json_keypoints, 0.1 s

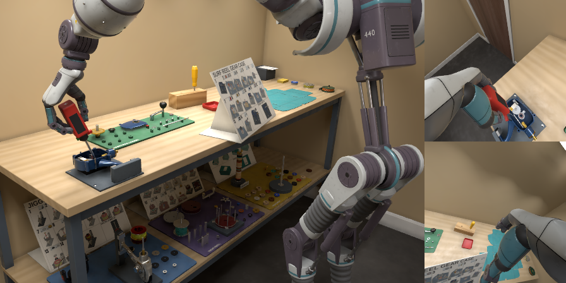R 596 68 567, 0 0 -100, 100 0 0, 119, tips 21 -14 152, 30 130 154, 6 130 155. L 255 856 192, 15 -37 -92, 17 -91 39, 36, tips 22 -29 153, 29 -84 154, 6 -85 154. Base. Camera -922 989 584, 83 -42 -37, -44 -90 3
{"right": {"points": [596.2, 67.5, 687.2, 527.0, 67.8, 567.0, 666.0, 67.5, 567.4], "thumb": [21.3, -13.6, 151.9], "index": [29.9, 129.6, 153.6], "middle": [5.8, 130.3, 154.5]}, "left": {"points": [237.2, 900.0, 301.7, 259.6, 830.6, 202.4, 250.3, 881.0, 180.7], "thumb": [21.5, -28.9, 153.1], "index": [29.4, -84.5, 154.3], "middle": [5.6, -85.5, 153.9]}, "base": [0.0, 0.0, 0.000]}

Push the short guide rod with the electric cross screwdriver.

{"right": {"points": [596.9, 67.5, 686.7, 527.7, 67.7, 566.6, 666.7, 67.5, 566.8], "thumb": [21.2, -13.5, 151.9]}, "left": {"points": [224.6, 913.7, 294.7, 249.0, 848.7, 194.7, 242.1, 885.3, 177.6], "thumb": [24.8, -62.9, 142.1], "index": [29.1, -62.0, 147.3], "middle": [6.1, -72.5, 149.1]}}
